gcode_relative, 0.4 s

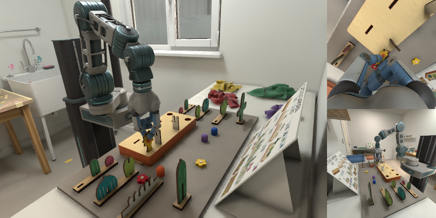R 443 -222 127, -1 1 -100, 100 -5 -1, 2, tips 0 -10 158, -23 0 96, 0 10 158, 16 0 126. Base. Camera 839 -701 477, -51 76 -39, 84 53 -6

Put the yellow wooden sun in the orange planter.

G91 G1 X0.0 Y0.0 Z0.0 A0.0 B0.0 C0.0 S19.8
M100 (thumb) 0.0 -16.8 1.5
M100 (middle) 0.0 17.2 4.1
